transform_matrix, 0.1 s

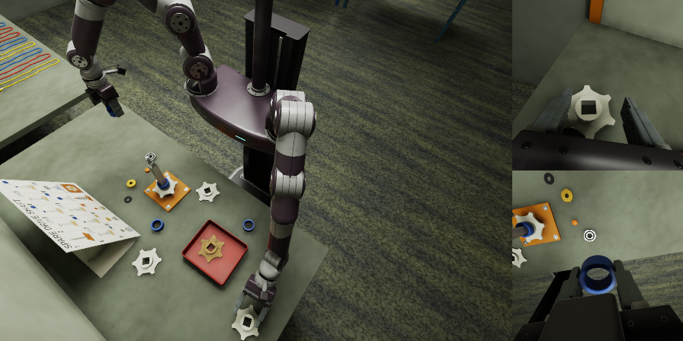R 325 -394 315, 0 1 -100, -3 -100 -1, 47. L 574 413 74, 82 9 -57, 12 -99 0, 71. Base. Camera 585 408 1001, -45 -27 -85, -57 82 4
right matrix: 1.000 -0.028 0.003 0.325 -0.028 -1.000 0.005 -0.394 0.003 -0.005 -1.000 0.315; gripper: 0.047
left matrix: 0.564 0.117 0.818 0.574 0.070 -0.993 0.094 0.413 0.823 0.005 -0.568 0.074; gripper: 0.071
base: 0.000 0.000 0.000

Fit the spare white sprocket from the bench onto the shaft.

right matrix: 1.000 -0.028 0.003 0.325 -0.028 -1.000 0.007 -0.394 0.003 -0.007 -1.000 0.315; gripper: 0.037
left matrix: 0.564 0.117 0.818 0.575 0.070 -0.993 0.093 0.413 0.823 0.005 -0.568 0.072
